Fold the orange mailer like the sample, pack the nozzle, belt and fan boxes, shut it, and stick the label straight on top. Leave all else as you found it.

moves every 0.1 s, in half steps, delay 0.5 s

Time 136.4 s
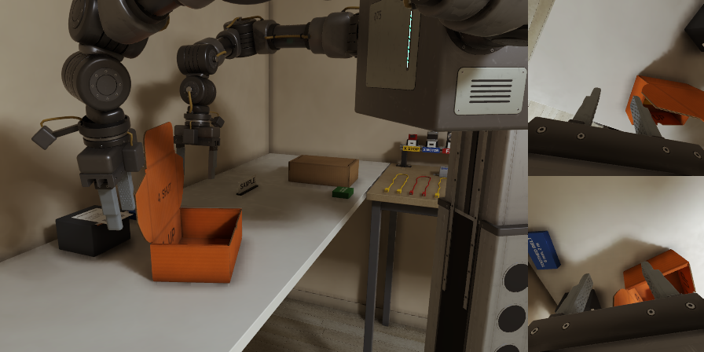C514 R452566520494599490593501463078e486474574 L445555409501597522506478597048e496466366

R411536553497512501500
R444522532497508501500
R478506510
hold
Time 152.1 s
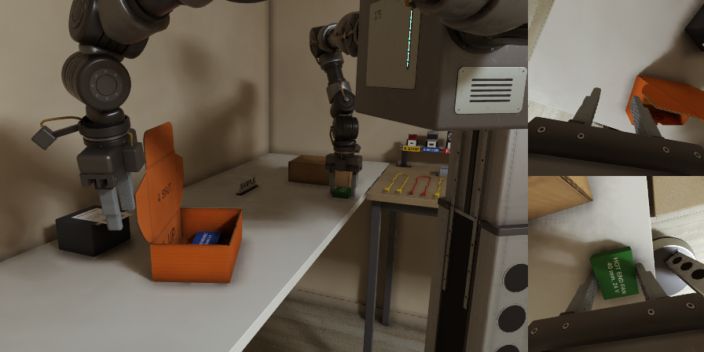C514 R567597586501600500590500457059e555472619 L445555409501597522506478597048e496466366

hold
R500498500500500500497
R500492500500500500497
R500478500500500500497
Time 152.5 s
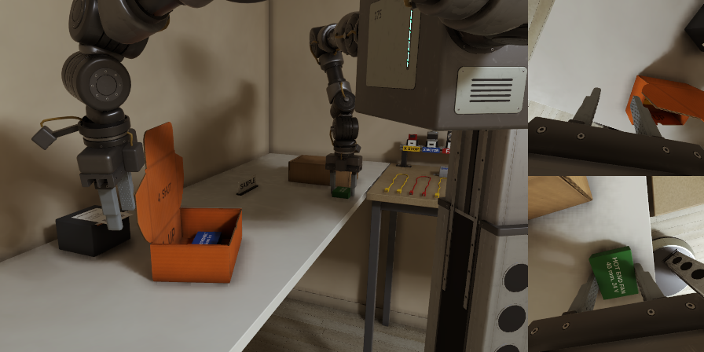C514 R567597586501600500590500457054e555472619 L445555409501597522506478597048e496466366

R495452491500500500497
R486420478500500500497
R482422477500500500497
R489456486500500500497
R496488494500500500497
R500500500500500500497
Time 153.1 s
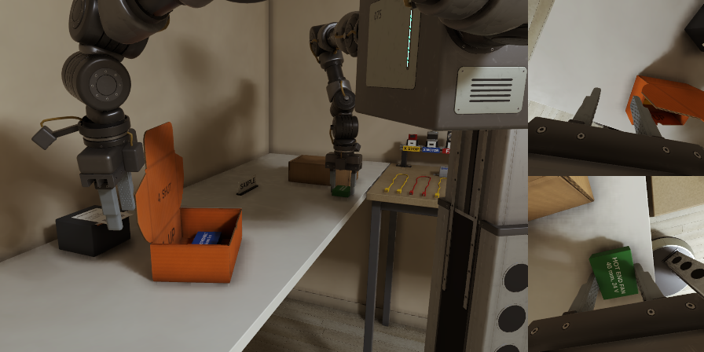C514 R567594586501600500590499457054e554468618 L445555409501597522506478597048e496466366

R501502503499500502497
R502500501500500500497
R494498499500500500497
R456498507500498500497
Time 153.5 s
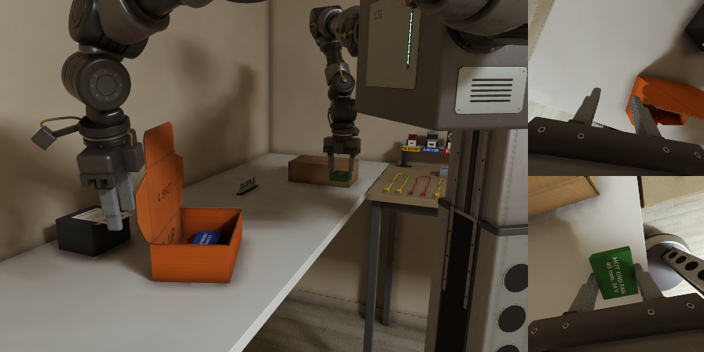C514 R564581582501600501590500457054e554458617 L445555409501597522506478597048e496466366

R415498519500494500497
R391498524500492500497
R388496525500492500497
R388496525500494500497
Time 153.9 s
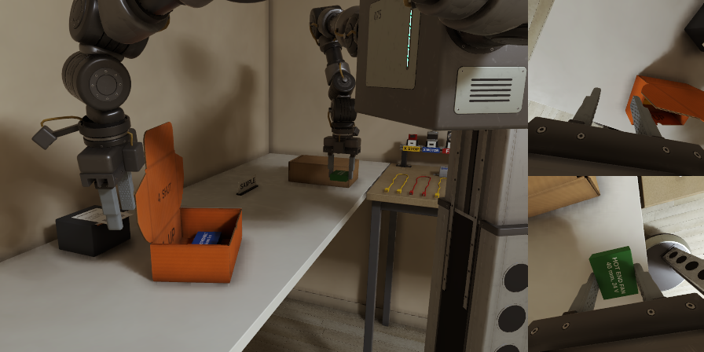C514 R564582583500600500590500457054e554458617 L445555409501597522506478597048e496466366

R388496521500494500497
R392494502500492500497
R395494480500492500497
R405492452502492501500
